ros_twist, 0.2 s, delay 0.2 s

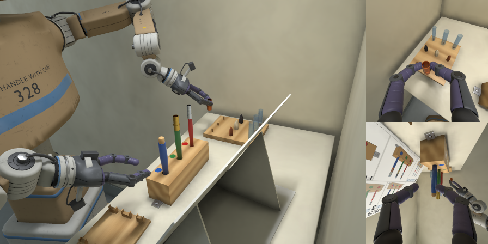R 401 -180 137, 68 61 -41, -67 74 0, 36, tips 0 -26 146, 0 26 147. L 546 233 115, 79 11 -61, 14 -99 0, 11, tips 0 13 145, 0 -15 146. Base. Camera 588 -657 509, -14 87 -47, 99 12 -7

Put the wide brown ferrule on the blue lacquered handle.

right_twist: {linear: {x: 0.000, y: 0.000, z: 0.000}, angular: {x: 0.00, y: 0.00, z: 0.00}}
right_gripper: {position: 0.036}
right_thumb: {thumb_x: 0.000, thumb_y: 0.000, thumb_z: 0.000}
right_index: {index_x: 0.000, index_y: 0.000, index_z: 0.000}
left_twist: {linear: {x: -0.129, y: -0.226, z: 0.101}, angular: {x: 0.00, y: 0.06, z: -0.71}}
left_gripper: {position: 0.000}
left_thumb: {thumb_x: 0.000, thumb_y: 0.000, thumb_z: 0.000}
left_index: {index_x: 0.000, index_y: 0.000, index_z: 0.000}
cmd_vel: {linear: {x: 0.000, y: 0.000}, angular: {z: 0.00}}
